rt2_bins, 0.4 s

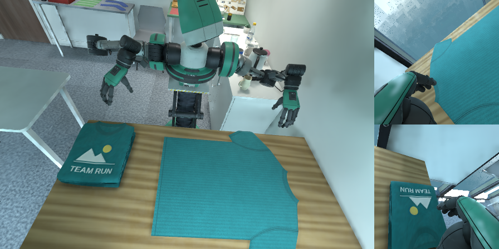R 416 -325 306, -1 0 -100, 77 -64 -1, 96, tips 15 -12 123, 21 105 124, 4 106 125, -13 106 122, -28 104 102. L 413 428 265, 0 0 -100, -100 0 0, 96, tips 15 12 123, 21 -105 124, 4 -106 125, -13 -107 122, -28 -104 102. Base. Camera 992 -67 829, -64 6 -76, -2 99 10

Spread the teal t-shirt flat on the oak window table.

0 132 158 96 128 128 153 21 128 133 129 128 123 128 128 124 128 128 123 128 128 125 130 121 120 101 128 128 128 20 128 123 129 128 133 129 128 132 128 128 133 128 128 131 130 128 128 128
